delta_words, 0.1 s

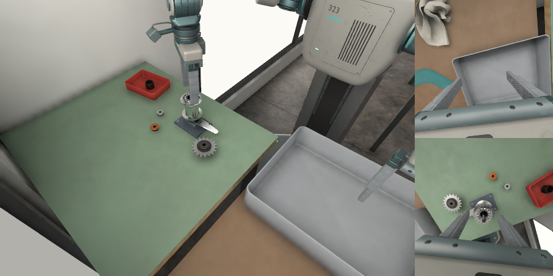R -55 462 595, 0 100 0, -29 0 96, 81. L 358 438 179, 0 100 0, -67 0 74, 128. Base. Camera 1459, 0 75 66, 100 1 0

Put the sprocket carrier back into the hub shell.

R right 1 up 47 near 2 tipaway 0 L right 0 tipaway 0 B500500500
